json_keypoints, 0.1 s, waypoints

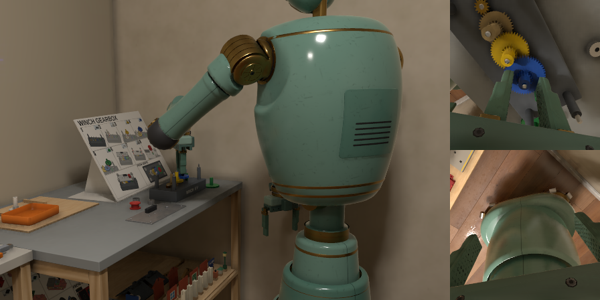R 283 -39 683, 0 0 -100, 0 -100 0, 110. L 484 241 884, 0 0 -100, 99 -11 0, 28. Base. Camera -1011 868 1202, 87 -47 -15, -47 -88 0
{"right": {"points": [282.6, -39.1, 802.7, 282.5, 25.9, 682.6, 282.5, -104.1, 682.7]}, "left": {"points": [484.2, 240.6, 1003.5, 508.0, 237.9, 883.5, 460.3, 243.1, 883.5]}, "base": [0.0, 0.0, 0.000]}

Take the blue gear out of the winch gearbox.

{"right": {"points": [282.5, -39.0, 803.1, 282.5, 26.0, 683.1, 282.5, -104.0, 683.1]}, "left": {"points": [484.3, 241.6, 1003.8, 494.3, 240.0, 883.9, 474.4, 242.1, 883.8]}, "base": [-0.1, -0.1, 0.000]}
